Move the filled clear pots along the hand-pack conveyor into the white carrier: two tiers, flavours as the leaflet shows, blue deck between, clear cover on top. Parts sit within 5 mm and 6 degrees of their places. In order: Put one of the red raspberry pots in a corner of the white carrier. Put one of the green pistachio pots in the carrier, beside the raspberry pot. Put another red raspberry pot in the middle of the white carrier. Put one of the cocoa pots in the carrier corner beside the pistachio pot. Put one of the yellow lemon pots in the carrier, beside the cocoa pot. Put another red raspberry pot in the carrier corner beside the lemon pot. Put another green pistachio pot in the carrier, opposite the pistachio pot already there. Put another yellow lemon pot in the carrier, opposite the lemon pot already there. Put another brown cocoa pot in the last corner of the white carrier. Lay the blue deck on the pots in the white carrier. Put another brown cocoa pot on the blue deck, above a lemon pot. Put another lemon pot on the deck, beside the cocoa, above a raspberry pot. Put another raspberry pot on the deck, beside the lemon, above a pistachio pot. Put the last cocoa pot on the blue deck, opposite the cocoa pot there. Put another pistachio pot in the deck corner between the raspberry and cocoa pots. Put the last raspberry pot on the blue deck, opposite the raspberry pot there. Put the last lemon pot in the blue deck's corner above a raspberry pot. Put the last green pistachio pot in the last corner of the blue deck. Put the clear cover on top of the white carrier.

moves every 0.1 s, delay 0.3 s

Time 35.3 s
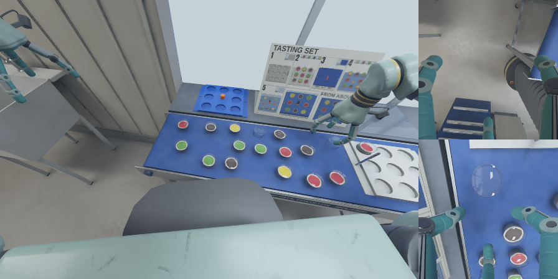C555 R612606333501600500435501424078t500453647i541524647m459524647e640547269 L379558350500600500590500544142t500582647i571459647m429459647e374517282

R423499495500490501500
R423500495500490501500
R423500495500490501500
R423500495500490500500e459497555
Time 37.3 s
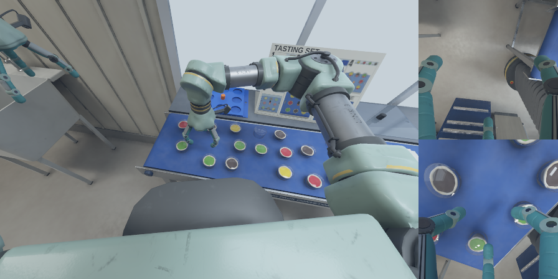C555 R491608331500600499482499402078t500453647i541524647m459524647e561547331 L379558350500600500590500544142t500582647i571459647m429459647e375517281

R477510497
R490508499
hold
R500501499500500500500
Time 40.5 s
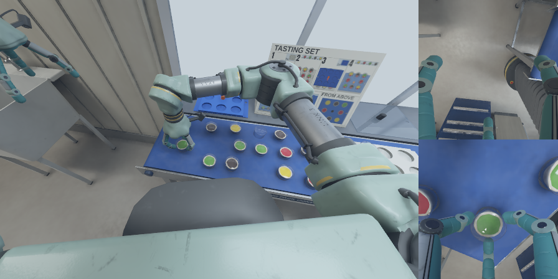C555 R478611329500600500484500401048t500468646i528517646m473516646e547550331 L379558350500600500590500544142t500582647i571459647m429459647e375517281

R570482483500496500500t500513496
R573487482499495500500m515491494
R573490482499494500500
R574492482499493500500
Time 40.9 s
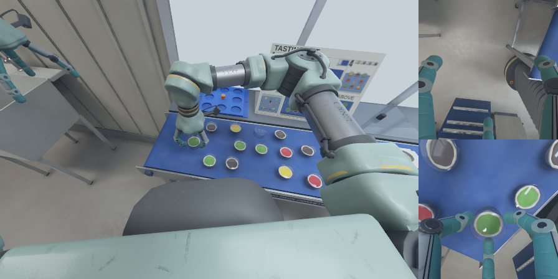C555 R493605325500600501487501401048t500468646i528517646m473516646e564544330 L379558350500600500590500544142t500582647i571459647m429459647e375517281

R574493482500492499500
R574493483500492499500i485491495m515491495
R575493484500492499500
R575493487499492500500
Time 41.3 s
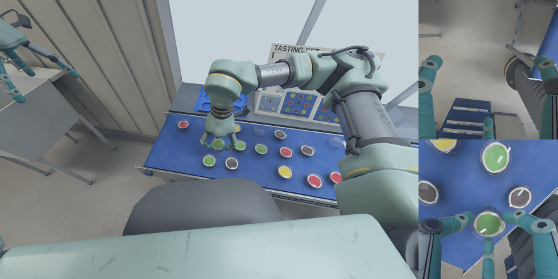C555 R516602320499600500494500400048t500468646i528516646m473516646e586542325 L379558350500600500590500544142t500582647i571459647m429459647e375517281

R575493489499492500500t500512496
R575493491499492500500
R575493491500492499500
R575494490500492499500i486491495m514492495
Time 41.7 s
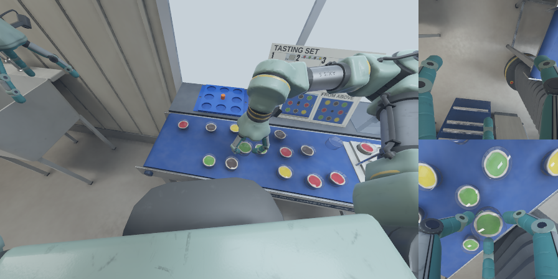C555 R539600315499600500503500400048t500468646i528517646m473516646e610540312 L379558350500600500590500544142t500582647i571459647m429459647e375517281

R575494488500493499500
R574494486500493500500
R573493483500493500500
R572494479500493500500
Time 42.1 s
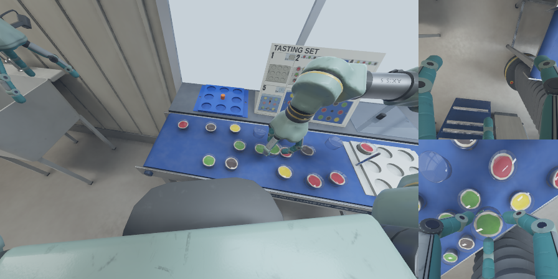C555 R566598311500600500512500401048t500468646i528517646m473516646e630540290 L379558350500600500590500544142t500582647i571459647m429459647e375517281

R571494476500492499500
R570494473500492499500
R570493472500492499500
R570493472500492499500
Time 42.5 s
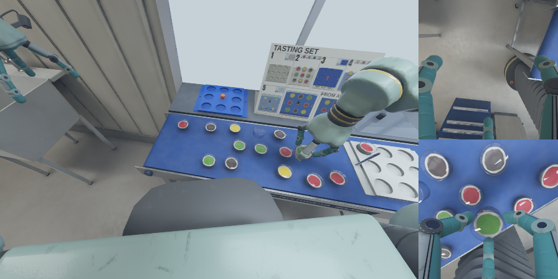C555 R585597306499600500519500402048t500468646i528517646m473516646e642544264 L379558350500600500590500544142t500582647i571459647m429459647e375517282

R570493474500492499500
R571493477500492499500e500516443
R572493480500492499500e497510454
R574493485499492499500e497505464
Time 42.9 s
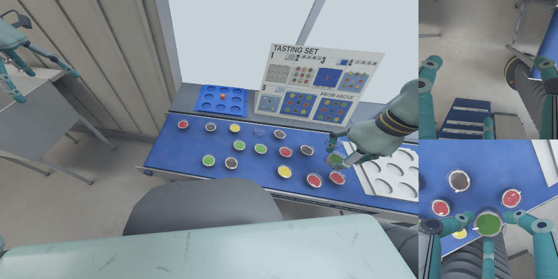C555 R607595297499600500527501404048t500468646i528517646m473516646e645552240 L379558350500600500590500544142t500582647i571459647m429459647e375517282

R574492491499492499500
R574492500500492499500
R571493510500492499500
R562497522500493499500
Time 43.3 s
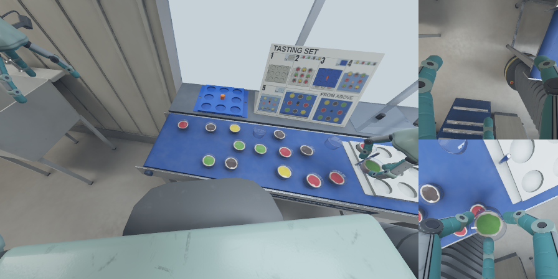C555 R630594292499600500535500406048t500468646i528517646m473516646e644555226 L379558351500600500590500544142t500582647i571459647m429459647e374517282

R550505531500494499500
R536522532500495499500
R526539528e501504526
R516548519501497498500e500507517
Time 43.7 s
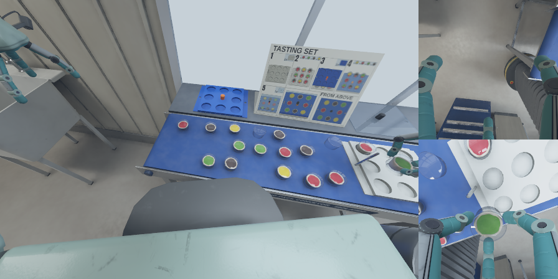C555 R650593296499600500542500409048t500468646i528517646m473516646e644551228 L379558351500600500590500544142t500582647i571459647m429459647e374517282

R508548511e500509510
R503538505501499499500
R500527502
hold
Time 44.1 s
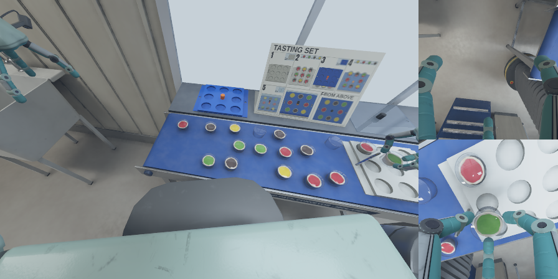C555 R658606303499600499545500411048t500468646i528517646m473516646e645552234 L379558350500600500590500544142t500582647i571459647m429459647e374517282

R499506500
hold
hold
hold
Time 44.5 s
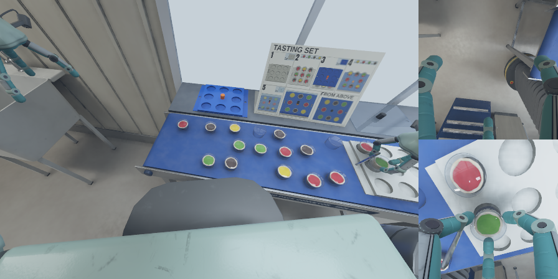C555 R658613304500600500545500411048t500468646i528517646m473516646e645552235 L379558350500600500590500544142t500582647i571459647m429459647e375517282

hold
hold
R498498499
hold
R498498499
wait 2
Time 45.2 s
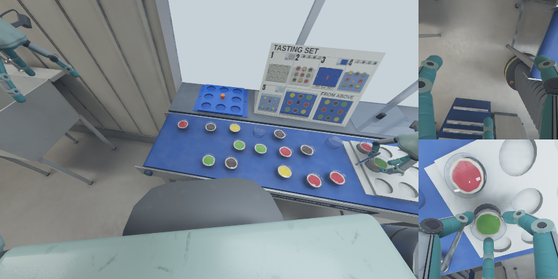C555 R658613304500600500545500411048t500468646i528517646m473516646e645552234 L379558350500600500590500544142t500582647i571459647m429459647e375517282

R499499499
R499501499
R499502500
R499504500
R499504499
R499504499
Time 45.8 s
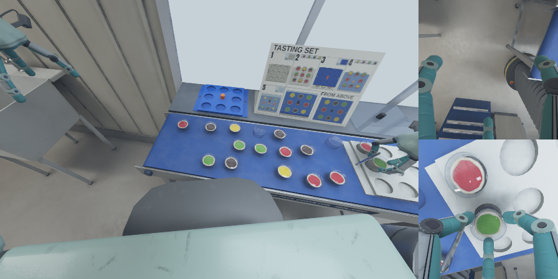C555 R658614304500600500545500411048t500468646i528517646m473516646e645553234 L379558350500600500590500544142t500582647i571459647m429459647e375517282

R499503499
R499502499
R499501499
hold
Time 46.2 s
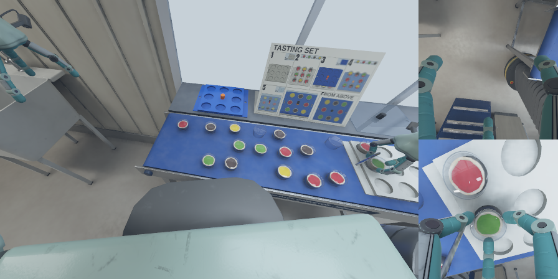C555 R657615304500600500545500411048t500468646i528517646m473516646e645553235 L379558350500600500590500544142t500582647i571459647m429459647e375517282

hold
hold
Rt500509498i489493496m510493497
Rt500503499i496497499m504498499
R500497499t500499500i501500500m499500500
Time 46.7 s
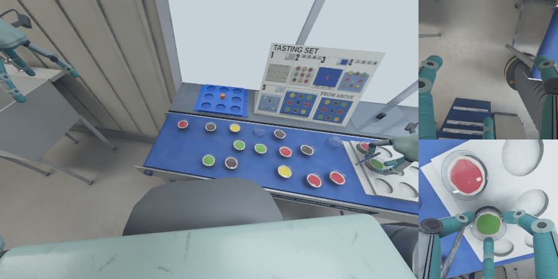C555 R657616304500600500545500411048t500468646i528517646m473516646e645553235 L379558350500600500590500544142t500582647i571459647m429459647e375517282

Rt500498500i502501500m498501500
R500493499t500497500i503502500m497502500
R499487499t500496500i503502500m497502500
R497474499t500488500i510506500m490506500
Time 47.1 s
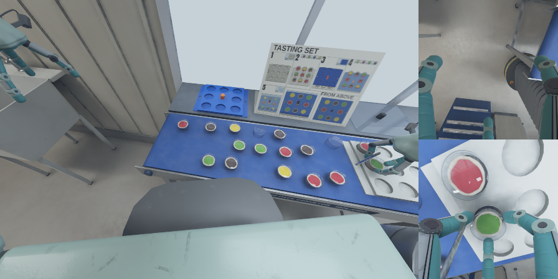C555 R657616304500600500545500411052t500466646i530517646m471517646e645553235 L379558350500600500590500544142t500582647i571459647m429459647e375517282

R493463500
R481454504m492504500
R467450508
R452455512
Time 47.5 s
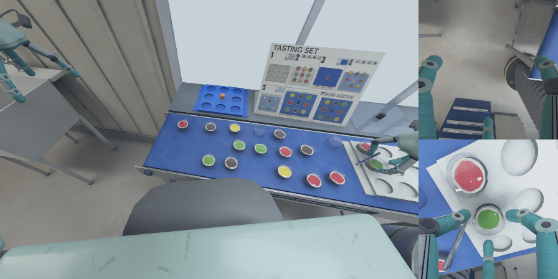C555 R657610304500600500545500411070t500456646i537522646m464521646e645552234 L379558350500600500590500544142t500582647i571459647m429459647e375517282

R441464515
R434475516
R430483518500500500500
R428489518
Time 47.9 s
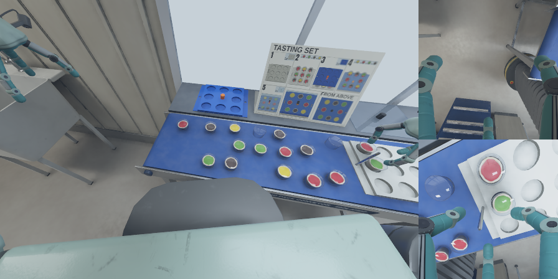C555 R645596308500600500545500411077t500453646i540523646m460523646e645550238 L379558350500600500590500544142t500582647i571459647m429459647e375517282

R427493518
R427497518
R427500518e489490551 Le501500502
R427503518
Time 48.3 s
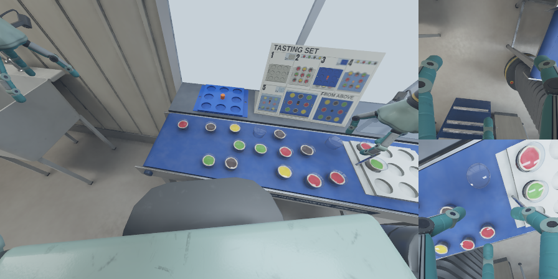C555 R623592315501600500545500411077t500453646i540523646m460523646e645548249 L379558350500600500590500544142t500582647i571459647m429459647e375517282

R427504518
R427505517
R427506517
R427506518
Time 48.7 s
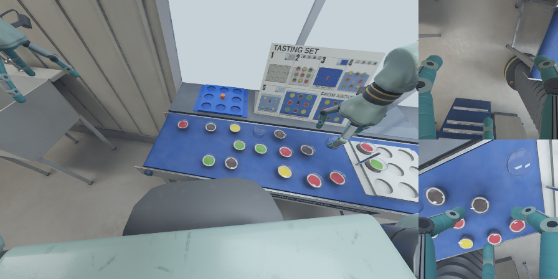C555 R600593321501600500546500411077t500453646i540523646m460523646e641545266 L379558350500600500590500544142t500582647i571459647m429459647e375517282

R427506518
R427506518
R428506518
R428506518
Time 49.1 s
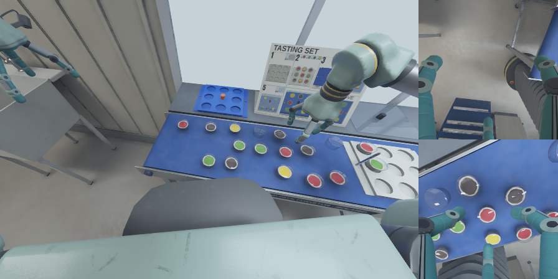C555 R577595328501600500545499411077t500453646i540523646m460523646e633544286 L379558350500600500590500544142t500582647i571459647m429459647e375517282

R428506518
R428506518
R427506518
R428506518
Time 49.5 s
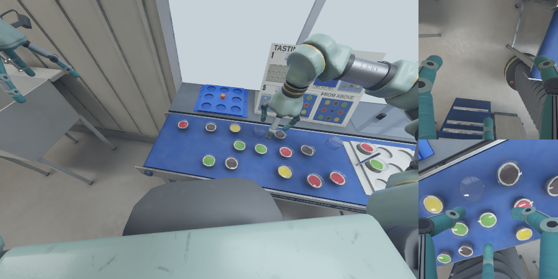C555 R555597335500600500545500411077t500453646i540523646m460523646e618545305 L379558350500600500590500544142t500582647i571459647m429459647e375517281

R428506518
R428506518
R428506518
R428506518
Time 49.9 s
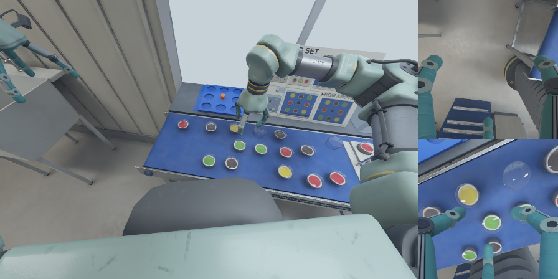C555 R532599341500600499545499411077t500453646i540523646m460523646e598547319 L379558350500600500590500544142t500582647i571459647m429459647e375517281

R429506518
R429506518
R429506518
R429507518
